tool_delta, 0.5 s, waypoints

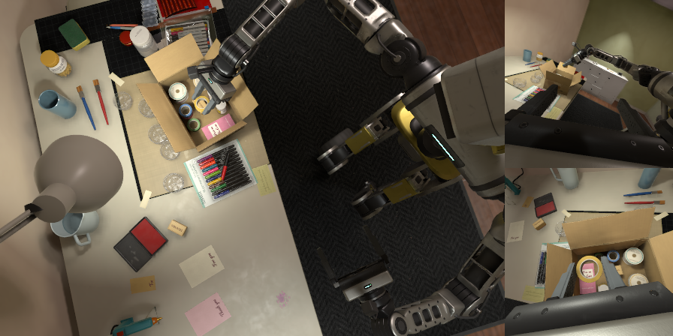R -152 923 319, -50 79 -35, -58 0 82, 45. L 213 807 -65, -44 7 89, 88 -19 45, 110. Camera 1134, -1 99 14, 100 1 0

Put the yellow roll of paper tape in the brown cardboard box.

R455565529495500507494 L500500500
